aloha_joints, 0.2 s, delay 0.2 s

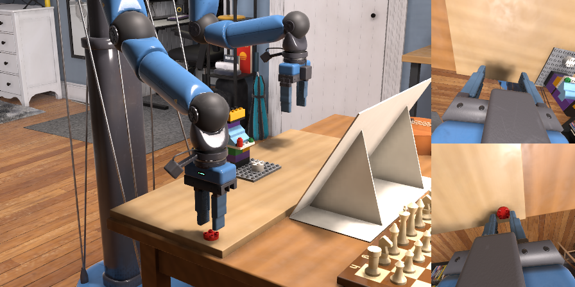R joints 17 24 51 0 -75 -106, 528 -355 56, 0 0 -100, 100 -2 0, 28. L joints 1 -9 110 0 -101 -1, 369 220 150, 0 0 -100, 0 -100 0, 73. Torso joints 793. Base. Camera 1198 -1174 561, -59 74 -31, 78 62 -1
[0.014, -0.158, 1.921, -0.002, -1.768, -0.011, 0.77, 0.296, 0.422, 0.882, -0.003, -1.316, -1.850, 0.30, 0.793, 0.000, 0.000, 0.000]

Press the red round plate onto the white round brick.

[0.014, -0.159, 1.921, -0.002, -1.768, -0.011, 0.77, 0.296, 0.457, 0.761, -0.003, -1.228, -1.850, 0.30, 0.794, 0.000, 0.000, 0.000]
